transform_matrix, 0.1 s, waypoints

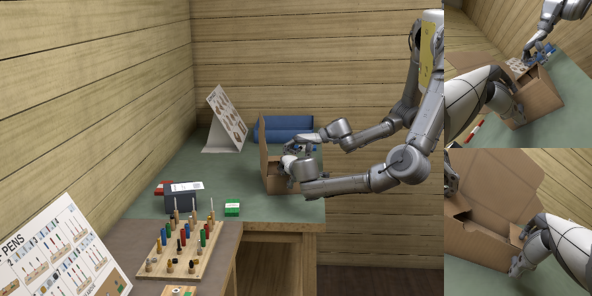R 581 -185 62, 48 9 -87, 88 3 48, 28, tips 15 20 122, 17 81 123, 7 47 80, -11 43 71. L 595 34 59, 30 -50 -81, -25 78 -58, 15, tips 16 -29 121, 18 -73 123, 7 -47 76, -11 -44 67. Base. Camera 500 1900 720, 17 -95 -27, -99 -16 -5
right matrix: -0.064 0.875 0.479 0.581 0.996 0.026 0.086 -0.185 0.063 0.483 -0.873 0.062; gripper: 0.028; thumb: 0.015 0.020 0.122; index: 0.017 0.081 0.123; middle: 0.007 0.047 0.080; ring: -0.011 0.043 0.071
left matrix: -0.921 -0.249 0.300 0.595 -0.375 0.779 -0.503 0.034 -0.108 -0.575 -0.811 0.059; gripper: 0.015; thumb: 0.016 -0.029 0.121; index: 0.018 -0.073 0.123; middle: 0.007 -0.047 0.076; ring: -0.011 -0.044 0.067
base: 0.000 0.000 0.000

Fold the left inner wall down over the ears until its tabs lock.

right matrix: -0.062 0.884 0.464 0.582 0.996 0.025 0.084 -0.186 0.063 0.468 -0.882 0.050; gripper: 0.013; thumb: 0.015 0.021 0.122; index: 0.017 0.072 0.124; middle: 0.007 0.048 0.080; ring: -0.011 0.043 0.072
left matrix: -0.918 -0.263 0.299 0.596 -0.385 0.775 -0.501 0.033 -0.100 -0.575 -0.812 0.057; gripper: 0.013; index: 0.018 -0.071 0.122; ring: -0.011 -0.044 0.068
base: 0.000 -0.001 0.000
